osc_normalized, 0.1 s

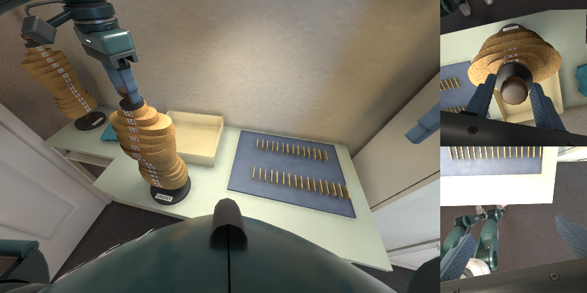R 301 -358 459, 0 0 -100, 0 -100 0, 110. L 434 224 443, -1 1 -100, 60 80 0, 47. Base. Head 2 48. Camera 108 3 633, 67 2 -74, 4 -100 0

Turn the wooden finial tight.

[0.000, 0.000, 0.000, 0.000, 0.000, 0.000, -1.00, -0.001, -0.001, 0.006, 0.000, 0.000, 0.000, -0.36, 0.000, 0.000, 0.000, 0.000, 0.000]
